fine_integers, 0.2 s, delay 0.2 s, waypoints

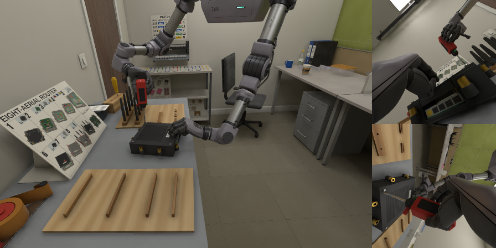R 412 -255 1079, 63 63 -46, -73 68 -7, 36, tips 12 13 124, 22 64 125, 5 64 125, -12 64 122, -31 63 109. L 438 -82 930, 53 -76 -38, -22 31 -93, 0, tips 16 -52 114, 21 -58 127, 5 -50 125, -11 -51 122, -29 -52 109. Base. Camera 1012 408 1366, -72 -51 -47, -57 82 -3
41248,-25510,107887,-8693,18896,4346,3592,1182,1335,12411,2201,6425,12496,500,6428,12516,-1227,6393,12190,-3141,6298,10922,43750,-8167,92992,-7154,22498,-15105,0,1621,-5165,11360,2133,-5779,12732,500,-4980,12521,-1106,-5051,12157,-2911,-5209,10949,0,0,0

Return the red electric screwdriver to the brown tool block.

41141,-25546,107780,-8656,18945,4390,2160,1882,5335,11311,2011,4553,11761,500,5327,12129,-1219,5886,12037,-3117,5986,10841,43357,-8116,92958,-7120,22501,-15082,0,1330,-3724,11946,2125,-5506,12643,500,-4962,12418,-1158,-5124,12159,-2912,-5188,10949,40,16,-2
